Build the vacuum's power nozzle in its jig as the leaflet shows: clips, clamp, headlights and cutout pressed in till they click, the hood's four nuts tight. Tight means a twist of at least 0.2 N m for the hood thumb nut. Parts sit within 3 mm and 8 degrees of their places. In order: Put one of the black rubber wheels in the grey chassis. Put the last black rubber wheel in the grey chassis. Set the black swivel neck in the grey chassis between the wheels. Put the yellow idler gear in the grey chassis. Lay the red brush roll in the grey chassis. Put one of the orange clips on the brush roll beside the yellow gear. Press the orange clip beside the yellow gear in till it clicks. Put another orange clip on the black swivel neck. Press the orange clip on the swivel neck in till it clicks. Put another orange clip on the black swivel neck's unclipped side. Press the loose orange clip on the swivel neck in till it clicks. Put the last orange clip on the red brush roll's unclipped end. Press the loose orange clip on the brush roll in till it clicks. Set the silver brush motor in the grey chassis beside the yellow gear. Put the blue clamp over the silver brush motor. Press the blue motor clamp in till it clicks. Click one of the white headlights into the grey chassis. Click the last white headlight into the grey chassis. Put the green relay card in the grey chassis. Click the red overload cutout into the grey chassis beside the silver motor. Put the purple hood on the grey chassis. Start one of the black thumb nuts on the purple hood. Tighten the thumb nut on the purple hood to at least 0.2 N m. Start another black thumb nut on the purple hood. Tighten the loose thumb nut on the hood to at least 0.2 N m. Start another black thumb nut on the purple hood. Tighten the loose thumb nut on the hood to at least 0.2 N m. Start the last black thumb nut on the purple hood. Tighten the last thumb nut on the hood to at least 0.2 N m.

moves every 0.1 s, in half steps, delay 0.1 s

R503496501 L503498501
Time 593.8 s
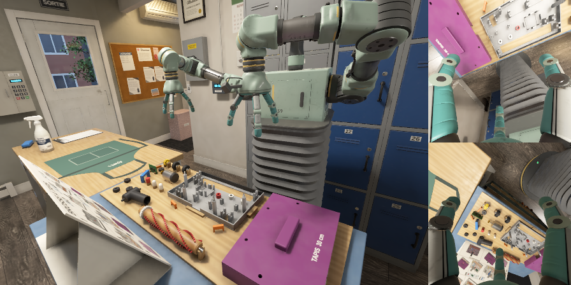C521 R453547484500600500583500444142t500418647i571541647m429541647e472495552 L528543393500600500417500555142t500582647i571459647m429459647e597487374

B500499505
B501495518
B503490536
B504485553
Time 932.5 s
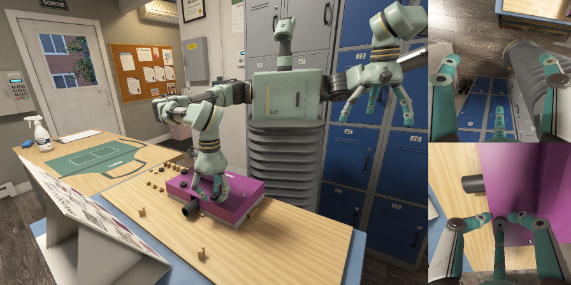C521 R494592376500600500593500536036t500474647i522513646m478513646e454534434 L614543391500600500400500504142t500582647i571459647m429459647e683492399

R501496502500360500500
R499496503500360500500
R499496503500360500500
R499498503500360500500
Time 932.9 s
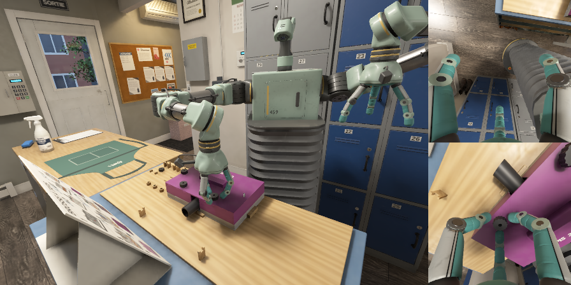C521 R494592376500600500537500593036t500474647i522513646m478513646e454529434 L614543390500600500400500504142t500582647i571459647m429459647e683492399

R501498502500360500500
R501498502500360500500
R502496504502360499500
R501496502502360499500
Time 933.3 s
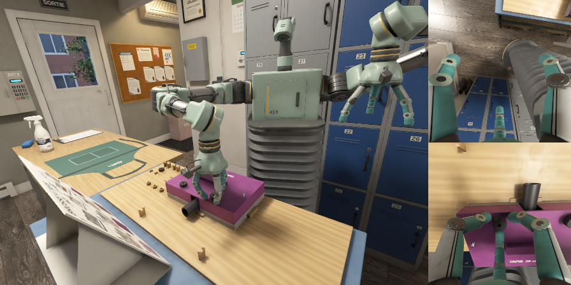C521 R494592376499600500458500591036t500474647i522513646m478513646e455525433 L614543390500600500400500504142t500582647i571459647m429459647e683492399

R501496502500360500500
R499498503500360500500
R499498503499360498500
R499498503500360500500
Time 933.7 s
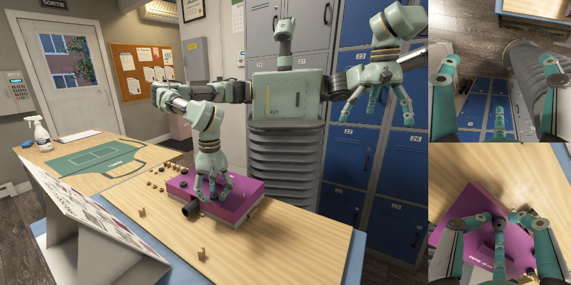C521 R494592376499600500405499532036t500474647i522513646m478513646e455521433 L614543390500600500400500504142t500582647i571459647m429459647e683492399

R501496502500360500500
R501498502500360500500
R501496502500360500500
R501498502500360500500
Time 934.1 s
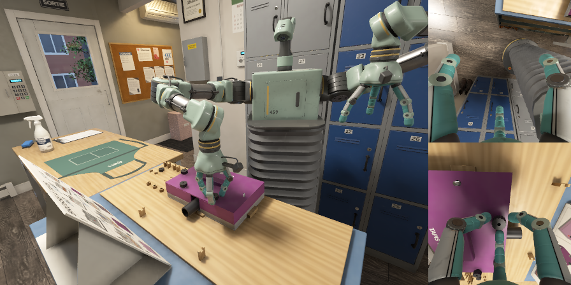C521 R494592376500600500412500453036t500474647i522513646m478513646e456517433 L614543391500600500400500504142t500582647i571459647m429459647e683492399

R499498503500360500500
R501498502500360500500
R500498504502368499500
R501496502500404500500
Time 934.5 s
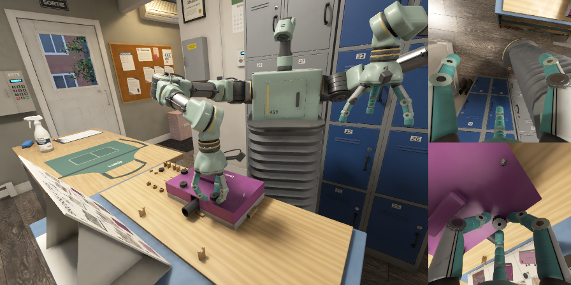C521 R494592376500600500474500403036t500474647i522513646m478513646e456514433 L614543391500600500400500504142t500582647i571459647m429459647e683492399

hold
hold
hold
R501498502500500500500
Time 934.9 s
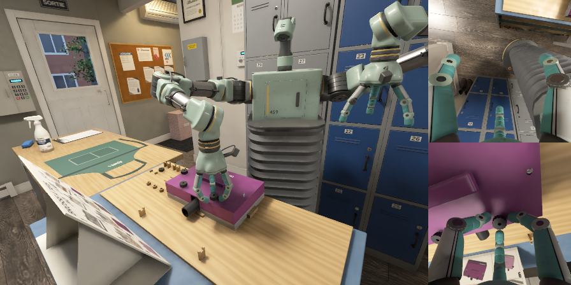C521 R494592376500600500506500400036t500474647i522513646m478513646e457513433 L614543390500600500400500504142t500582647i571459647m429459647e683492399

hold
Rt500504500i497498500m503498500
Rt500505500i496498500m504498500
R500498504500504500500t500505500i496498500m504498500
R500500504500524500500t500505500i496498500m504498500
R500500504500550500500t500505500i496497500m504498500
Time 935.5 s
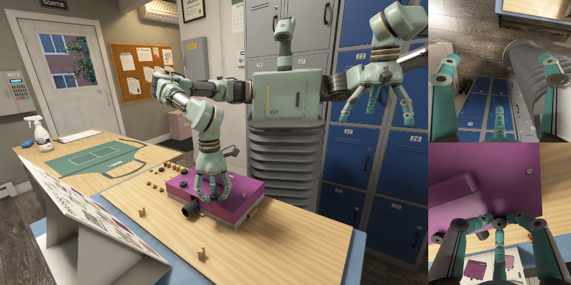C521 R494592376500600500505500400027t500479647i519511646m481511646e457513433 L614543390500600500400500504142t500582647i571459647m429459647e683492399

R501498502500586500500t500505500i496497500m504498500
R501498502500612500500t500499500i501500500m504497500
R500498500500630500500t500502499i498499499m501499499
R500498500500636500500t500507497i492496496m507496496
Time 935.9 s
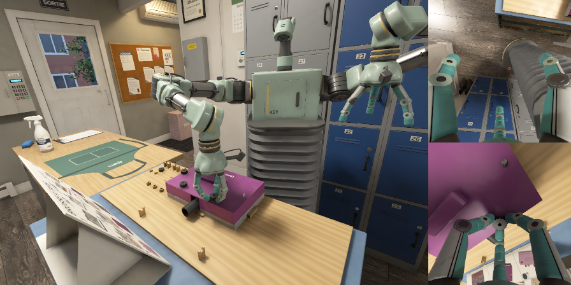C521 R494592376500600500457500410023t500481647i518510647m484510647e457514433 L614543391500600500400500504142t500582647i571459647m429459647e683492399

R501498502500640500500t500513495i485492493m512493493
R501498502498640501500t500516493i483491491m515491491
R501498502498640501500
R499498503498640501500t500514493m515491492
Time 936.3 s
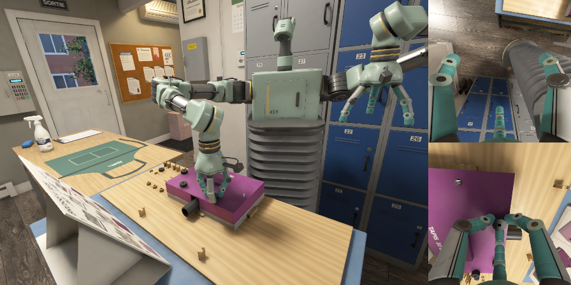C521 R494592376500600500405500469020t500482647i516509646m485509646e456517433 L614543391500600500400500504142t500582647i571459647m429459647e683493399

R498496501500640500500
R498496501500640500500i485490492
R498498501500640500500e497532499
R499496503500640500500
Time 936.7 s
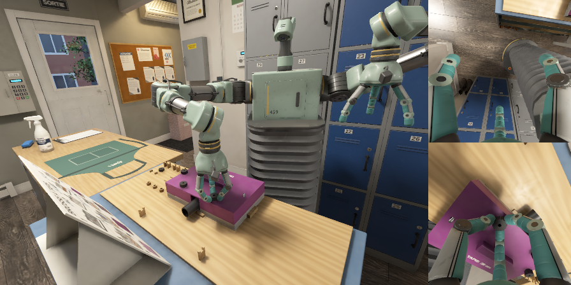C521 R494592376500600500412500547020t500483647i515509646m484509646e455521433 L614543390500600500400500504142t500582647i571459647m429459647e683493399

R499498503500640500500
R499498503500640500500
R499498503501640502500
R499498503501638502500
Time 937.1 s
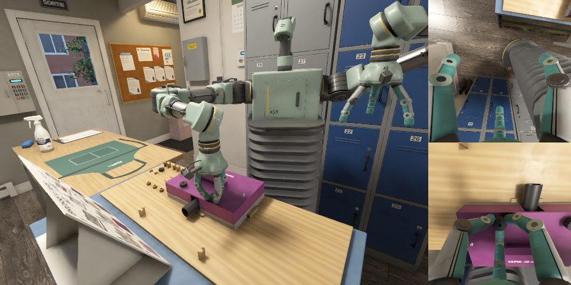C521 R494592376500600500474500597020t500483646i515509646m484509646e454526434 L614543390500600500400500504142t500582647i571459647m429459647e683492399

R499496503501638502500
R499498503500638500500
R499498503498640501500
R499498503498640501500i486489491m516490491
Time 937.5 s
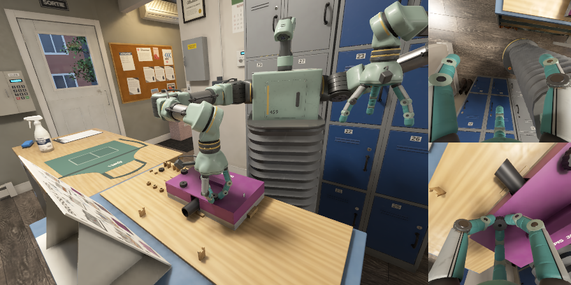C521 R494592376500600500551500586020t500483646i515509646m484509646e454530434 L614543390500600500400500504142t500582647i571459647m429459647e683492399

R501498502500640500500
R501498502500640500500
R501498502500640500500
R499496503500640500500
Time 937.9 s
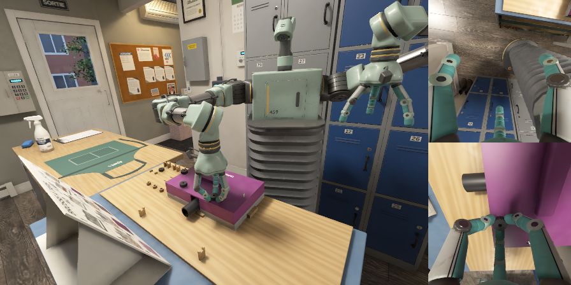C521 R494592376500600500598500521020t500483646i516509646m485509646e454534434 L614543391500600500400500504142t500582647i571459647m429459647e683492399

R499498503500640500500
R501498502500638500500
R501498502500638500500
R501498502500632500500t500510496i488492494m511492494
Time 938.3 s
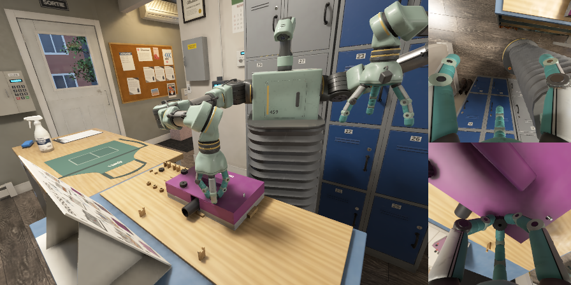C521 R494592376500600500583500444020t500483646i516509646m485510646e455539434 L614543390500600500400500504142t500582647i571459647m429459647e683492399

R501498502500596500500t500504498i496498498m504497498
R501496502500554500500t500499500i500501500m499501500
Rt500498500i502501500m498501500
R501498502500506500500t500498500i502502500m497502500
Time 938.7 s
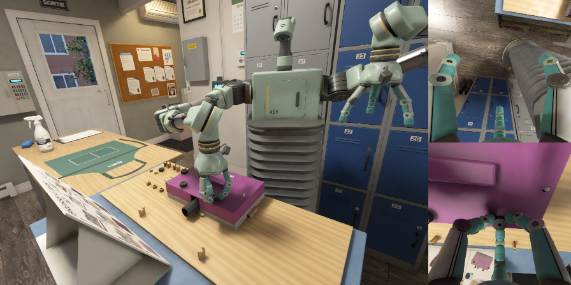C521 R494592376500600500543500410023t500481647i518509647m484510646e456544434 L614543391500600500400500504142t500582647i571459647m429459647e683492399

Rt500497500i503502500m496502500
R499498503500498500500t500494499i505503500m495503500
R499496503500478500500i503503500m496502500
R499494503500452500500t500497500i502502500m497501500
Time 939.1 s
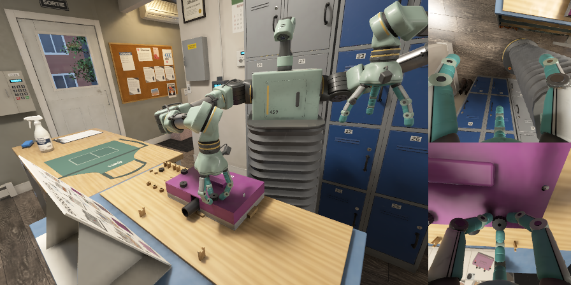C521 R494592376500600500543500410032t500476647i521512647m480513646e456544434 L614543390500600500400500504142t500582647i571459647m429459647e683492399

R502494504500416500500
R502496504500388500500
R501496502500370500500
R499498503500364500500
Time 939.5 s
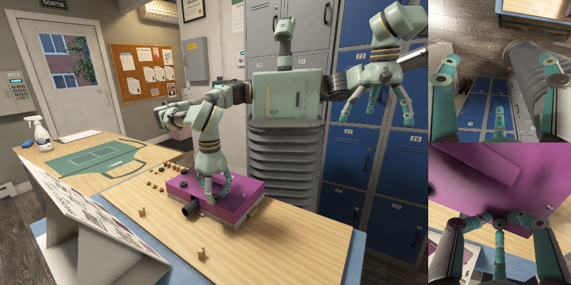C521 R494592376500600501580500440035t500474647i522513647m478513646e455541434 L614543391500600500400500504142t500582647i571459647m429459647e683492399

R499496503500362500500
R501498502500362500500
R501496502499362498500
R501498502499362498500
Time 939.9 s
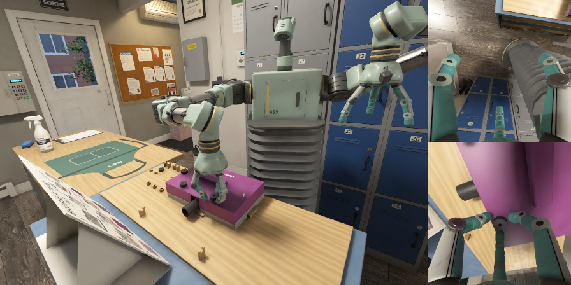C521 R494592376500600500599500516036t500474647i522513647m478513646e454535434 L614543390500600500400500504142t500582647i571459647m429459647e683492399

R501496502499362498500
R502498504500362500500
R501496502500362500500
R499498503500364500500
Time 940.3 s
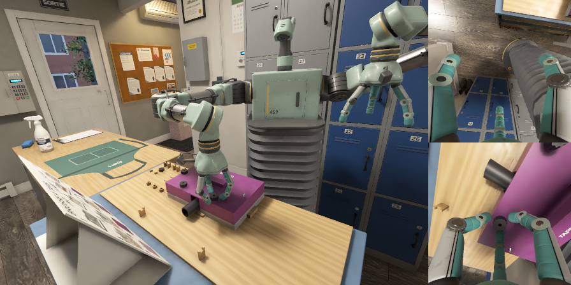C521 R494592376500600500557500582036t500474647i522513647m478513646e454530434 L614543391500600500400500504142t500582647i571459647m429459647e683492399

R499498503500364500500
R501498502500362500500
R501498502500362500500
R501496502500362500500
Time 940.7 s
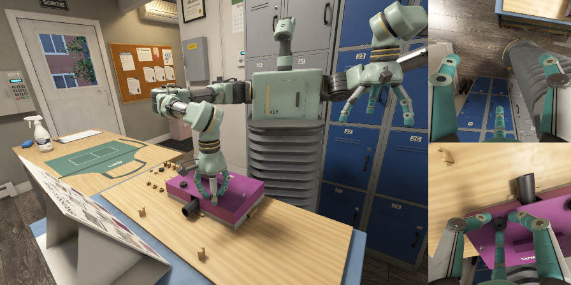C521 R494592376500600500481499598036t500474647i522513647m478513646e454526433 L614543390500600500400500504142t500582647i571459647m429459647e683492399

R499496503499362498500
R499496503499362498500
R500498504500362500500
R501498502500362500500
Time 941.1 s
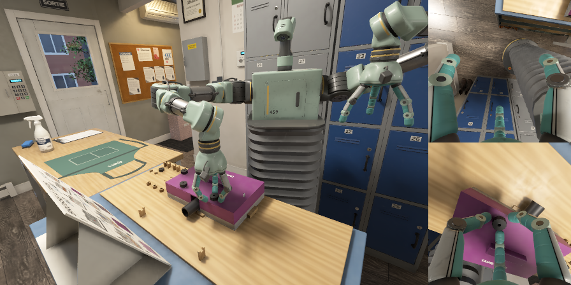C521 R494592376500600500416500554036t500474647i522513647m478513646e455522433 L614543390500600500400500504142t500582647i571459647m429459647e683492399

R501498502500362500500
R501496502500362500500
R499496503500362500500
R501496502500362500500
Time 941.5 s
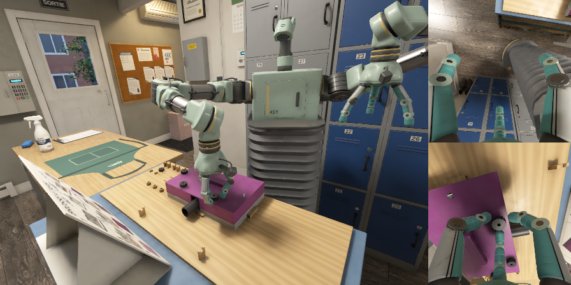C521 R494592376500600500403500477036t500474647i522513647m478513646e456518433 L614543390500600500400500504142t500582647i571459647m429459647e683492399

R501498502500362500500
R501498502500368500500
R501498502500392500500
R500498504502422499500
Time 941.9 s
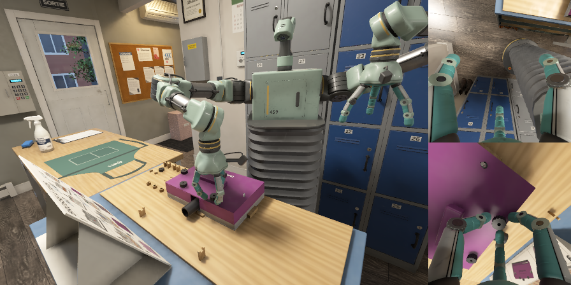C521 R494592376500600500447500415036t500474647i522513647m478513646e456515433 L614543390500600500400500504142t500582647i571459647m429459647e683492399

R502498504500444500500
R499496503500452500500
R501496502500454500500
R499496503500458500500
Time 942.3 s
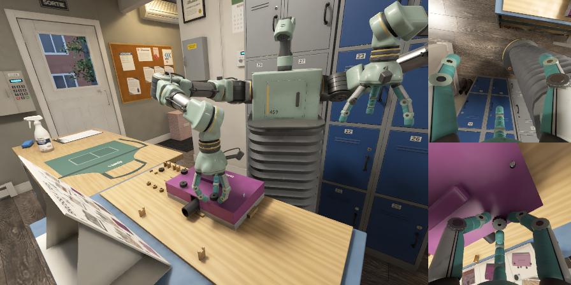C521 R494592376500600500480500402036t500474647i522513647m478513646e457514433 L614543390500600500400500504142t500582647i571459647m429459647e683492399

R501498502500470500500
hold
hold
hold
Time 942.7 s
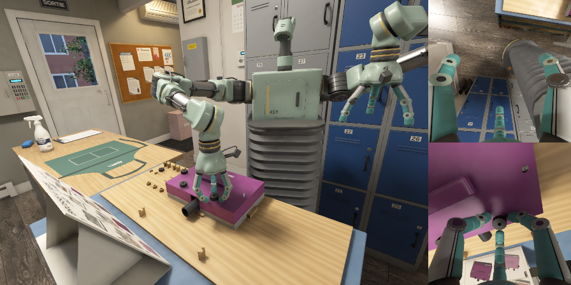C521 R494592376500600500497500400036t500474647i522513647m478513646e457513433 L614543390500600500400500504142t500582647i571459647m429459647e683492399

Rt500505500i496498500m503498500
R499500503500504500500
R499500503500524500500t500505500i496497500
R499500503500550500500t500505500i495497500m503498500
R501498502500586500500t500505500m503498500
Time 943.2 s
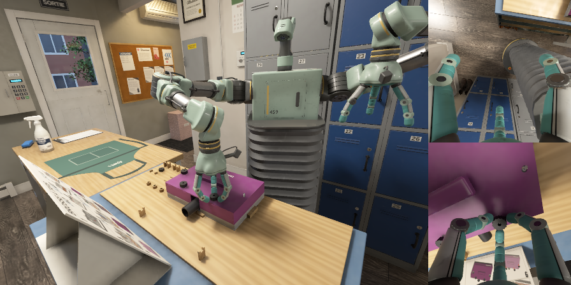C521 R494592376500600500494500400028t500479647i519511647m481512646e457514432 L614543391500600500400500504142t500582647i571459647m429459647e683492399

R501496502500612500500t500501500i495497500m503498501
R501496502500630500500i500500499m504498500
R499498503498638501500t500499499i500501499m504497500
R499498503500640500500t500503499i497500499m501499499
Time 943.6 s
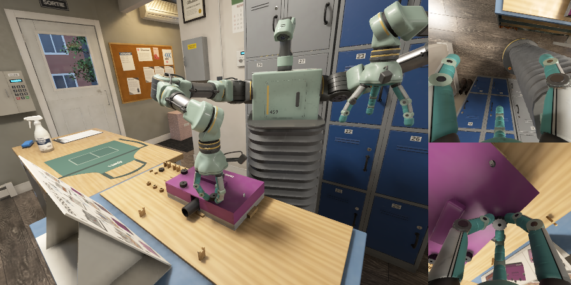C521 R494592376500600500441500419023t500480647i517508647m483510647e456515433 L614543391500600500400500504142t500582647i571459647m429459647e683492399

R501498502500640500500t500511495i486493494m510493494
R501498502500640500500t500519492i477487488m519488488
R501498502498640501500t500523487i472484481m525484482
R501496502498640501500t500522488i474485482
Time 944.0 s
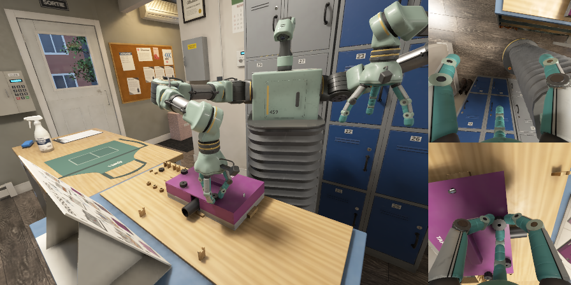C521 R494592376500600501401500487020t500482646i515509646m485510646e456519433 L614543390500600500400500504142t500582647i571459647m429459647e683492399

R501496502500640500500
R501496502500640500500
R501496502500640500500t500521489
R501496502500640500500
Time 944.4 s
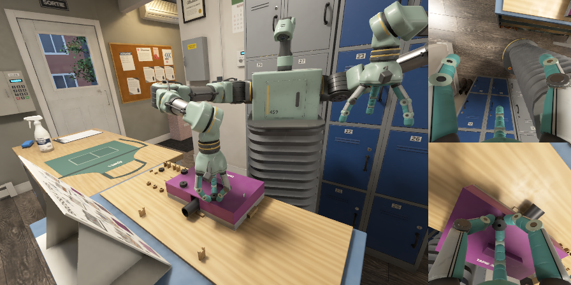C521 R494592376500600500423500563019t500483646i514509646m485509646e455522433 L614543391500600500400500504142t500582647i571459647m429459647e683492399

R501496502500636500500
R501496502500618500500
R501496502501598502500
R501496502501580502500e501524497
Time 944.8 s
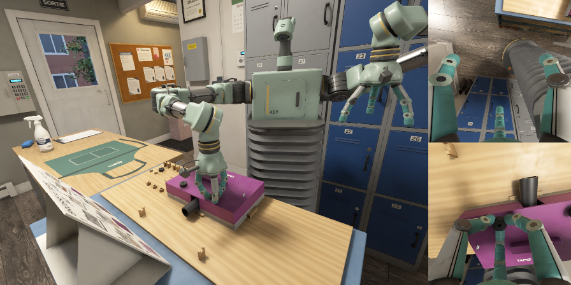C521 R494592376500600500490500600019t500483646i514509646m485509646e454526434 L614543391500600500400500504142t500582647i571459647m429459647e683492399

R501496502500574500500
R501496502500572500500
R501496502500572500500
R501496502500572500500i475483482m524483483
